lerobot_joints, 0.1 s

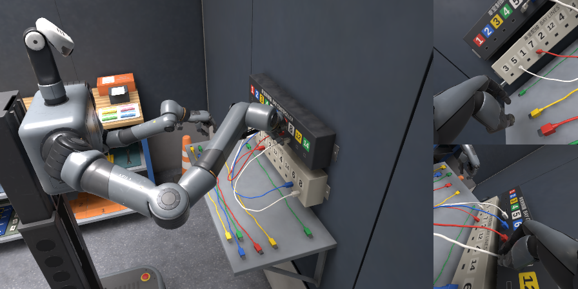R joints 56 51 -37 93 74 -55 -35, 718 -134 283, 50 0 -87, 32 93 18, 0, tips 16 33 125, 24 48 124, 6 44 68, -13 41 61. L joints -2 23 -14 122 -5 -59 26, 568 258 119, 38 8 -92, -92 0 -39, 10, tips 17 -27 123, 25 -65 125, 6 -44 75, -13 -40 67. Torso joints 705. Base. Camera 276 -961 870, 21 81 -55, 96 -28 -4
{"right_j1.pos": 56.0, "right_j2.pos": 50.6, "right_j3.pos": -36.6, "right_j4.pos": 92.5, "right_j5.pos": 73.8, "right_j6.pos": -54.9, "right_j7.pos": -34.7, "right_grip.pos": 0, "right_thumb_x.pos": 15.9, "right_thumb_y.pos": 32.9, "right_thumb_z.pos": 125.3, "right_index_x.pos": 23.5, "right_index_y.pos": 47.8, "right_index_z.pos": 124.1, "right_middle_x.pos": 5.6, "right_middle_y.pos": 44.4, "right_middle_z.pos": 68.1, "right_ring_x.pos": -13.3, "right_ring_y.pos": 41.1, "right_ring_z.pos": 60.7, "left_j1.pos": -2.4, "left_j2.pos": 22.8, "left_j3.pos": -13.7, "left_j4.pos": 121.6, "left_j5.pos": -5.0, "left_j6.pos": -58.8, "left_j7.pos": 25.9, "left_grip.pos": 11, "left_thumb_x.pos": 16.7, "left_thumb_y.pos": -27.4, "left_thumb_z.pos": 123.2, "left_index_x.pos": 25.1, "left_index_y.pos": -64.7, "left_index_z.pos": 124.7, "left_middle_x.pos": 5.6, "left_middle_y.pos": -43.9, "left_middle_z.pos": 75.3, "left_ring_x.pos": -13.1, "left_ring_y.pos": -40.2, "left_ring_z.pos": 67.1, "t1.pos": 705.3, "forward.pos": 0.0, "left.pos": 0.0, "turn_left.pos": 0.0}

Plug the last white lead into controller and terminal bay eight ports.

{"right_j1.pos": 57.3, "right_j2.pos": 48.9, "right_j3.pos": -37.1, "right_j4.pos": 89.0, "right_j5.pos": 74.1, "right_j6.pos": -54.2, "right_j7.pos": -36.8, "right_grip.pos": 0, "right_thumb_x.pos": 17.4, "right_thumb_y.pos": 47.2, "right_thumb_z.pos": 121.1, "right_index_x.pos": 22.4, "right_index_y.pos": 41.5, "right_index_z.pos": 121.6, "right_middle_x.pos": 5.6, "right_middle_y.pos": 44.4, "right_middle_z.pos": 68.2, "right_ring_x.pos": -13.3, "right_ring_y.pos": 41.1, "right_ring_z.pos": 60.8, "left_j1.pos": -2.4, "left_j2.pos": 22.8, "left_j3.pos": -13.7, "left_j4.pos": 121.6, "left_j5.pos": -5.0, "left_j6.pos": -58.8, "left_j7.pos": 25.9, "left_grip.pos": 11, "left_thumb_x.pos": 16.8, "left_thumb_y.pos": -27.3, "left_thumb_z.pos": 123.2, "left_index_x.pos": 25.0, "left_index_y.pos": -64.8, "left_index_z.pos": 124.6, "left_middle_x.pos": 5.6, "left_middle_y.pos": -43.9, "left_middle_z.pos": 74.7, "left_ring_x.pos": -13.1, "left_ring_y.pos": -40.2, "left_ring_z.pos": 67.0, "t1.pos": 705.3, "forward.pos": 0.0, "left.pos": 0.0, "turn_left.pos": 0.0}
